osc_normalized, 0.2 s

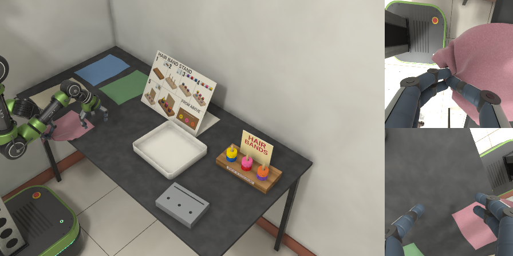R 445 -233 893, 0 -1 -100, -92 40 0, 82, tips 0 -50 146, 12 50 147, -12 48 146. L 273 -50 797, 0 0 -100, 100 0 0, 0, tips 0 4 140, 12 -5 143, -12 -7 144. Base. Camera -278 -1570 2214, 53 50 -69, 69 -73 0

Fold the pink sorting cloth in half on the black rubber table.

[0.019, 0.115, -0.036, 0.010, 0.007, 0.067, -0.15, 0.000, 0.024, 0.000, 0.000, -0.030, 0.000, 0.000, -0.018, 0.000, 0.000, 0.000, 0.000, 0.000, 0.000, 0.000, 1.00, 0.000, 0.000, 0.000, 0.000, 0.000, 0.000, 0.000, 0.000, 0.000, 0.000, 0.000, 0.000]
